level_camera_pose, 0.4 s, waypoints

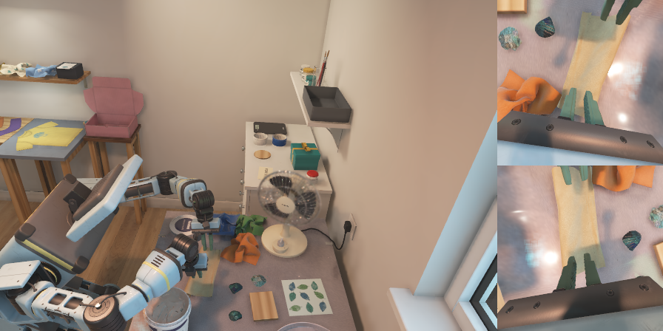R -133 1055 931, 14 95 28, 99 -14 -3, 16. L -105 1055 1076, 12 95 -30, -99 14 4, 16. Base. Camera 1129, 3 52 86, 100 -6 0
R467764483514595528599486497016 L474764519512595470401514504016 B500500500

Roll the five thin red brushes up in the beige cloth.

R464768488509594533599496485054 L469767519499594467401504515054
